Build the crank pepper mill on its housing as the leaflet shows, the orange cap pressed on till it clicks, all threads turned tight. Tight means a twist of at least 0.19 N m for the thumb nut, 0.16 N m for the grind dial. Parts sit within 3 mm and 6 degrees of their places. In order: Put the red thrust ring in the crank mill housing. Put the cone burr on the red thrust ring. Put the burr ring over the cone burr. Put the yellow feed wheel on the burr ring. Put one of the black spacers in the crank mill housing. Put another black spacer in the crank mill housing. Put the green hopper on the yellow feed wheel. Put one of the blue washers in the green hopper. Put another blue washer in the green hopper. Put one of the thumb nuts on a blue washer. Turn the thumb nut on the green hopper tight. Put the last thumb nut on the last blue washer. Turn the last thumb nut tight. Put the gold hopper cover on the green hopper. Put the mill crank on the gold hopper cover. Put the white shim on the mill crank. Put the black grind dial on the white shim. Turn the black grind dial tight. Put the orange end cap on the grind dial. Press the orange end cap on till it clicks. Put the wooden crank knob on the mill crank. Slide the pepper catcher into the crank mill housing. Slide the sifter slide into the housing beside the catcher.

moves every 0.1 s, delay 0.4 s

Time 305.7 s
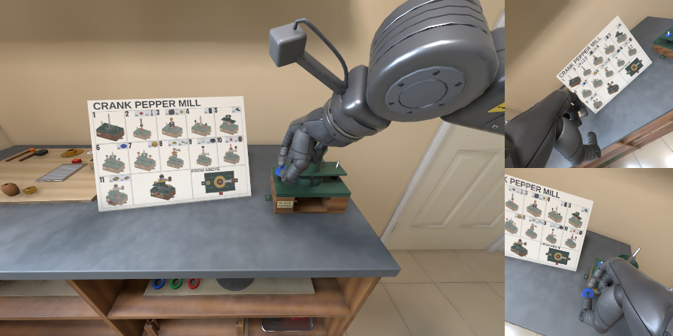C532 R517547318464593503505499600007t517530607i518561608m506544567r490542560l479541555e605521268 L421519293500600500501500400018t517476606i517430608m506456574r490460566l479461559e376529243 E500517

R543499542
R543501543501499501500t501502498
R541502542501499501500t501503498i501496498m500500499r500500499l500500499
R537512537501499501500i501495498m500500498r500500498
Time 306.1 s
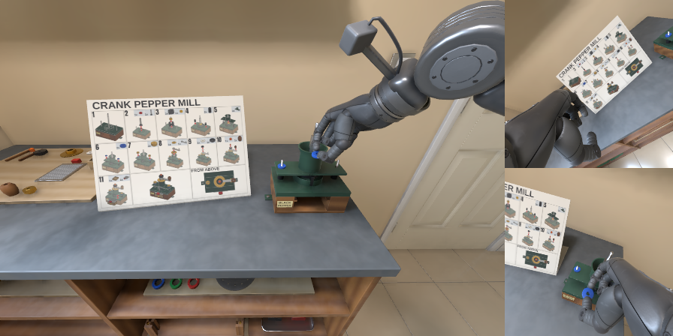C532 R536546333462592501502500600007t517530607i518561608m506544567r490542560l479541555e614530264 L421519293500600500501500400018t517476606i517430608m506456574r490460566l479461559e376529243 E500517

R530521530501499501500l500500498
R519528518m500500498r500501498
R508527506
R501517499
